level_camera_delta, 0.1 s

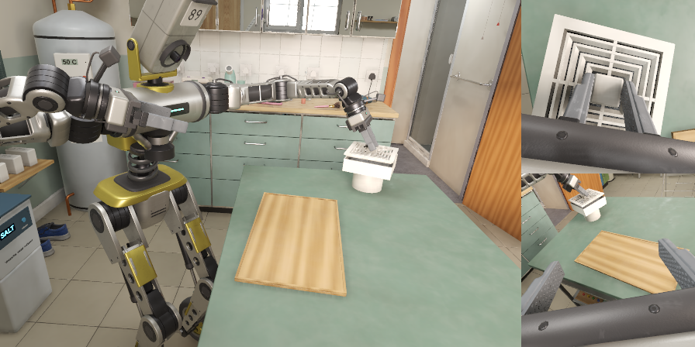R -166 171 665, 84 31 44, 47 0 -89, 110. L 386 345 1094, 50 83 -24, -44 0 -90, 33. Base. Camera 1334, 2 39 92, 100 -4 0

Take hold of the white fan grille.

R500500500 L500509497500500500490 B500500500
